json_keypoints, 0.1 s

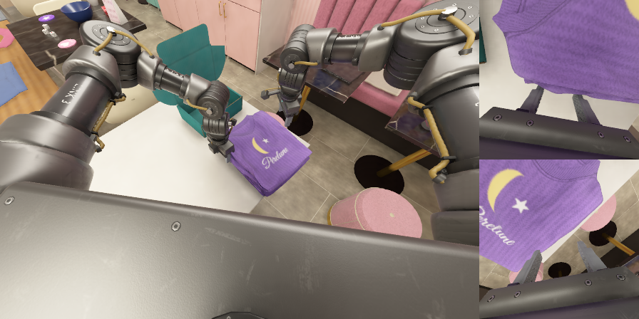R 612 -112 141, 14 -10 -98, 94 34 10, 70. L 439 127 51, -1 0 -100, -64 -77 0, 55. Base. Head 8 62. Camera 114 9 649, 46 6 -88, 14 -99 0
{"right": {"points": [595.0, -99.4, 259.0, 570.1, -126.8, 136.3, 654.1, -96.4, 145.3]}, "left": {"points": [439.6, 127.1, 171.1, 415.0, 98.1, 51.3, 462.8, 156.1, 51.0]}, "base": [0.0, 0.0, 0.000], "head": [0.138, 1.083]}

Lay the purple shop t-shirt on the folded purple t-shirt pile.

{"right": {"points": [595.1, -99.5, 258.9, 570.2, -126.9, 136.3, 654.2, -96.5, 145.3]}, "left": {"points": [434.3, 130.5, 176.0, 409.7, 101.5, 56.1, 457.5, 159.4, 55.8]}, "base": [-0.2, 0.0, 0.000]}
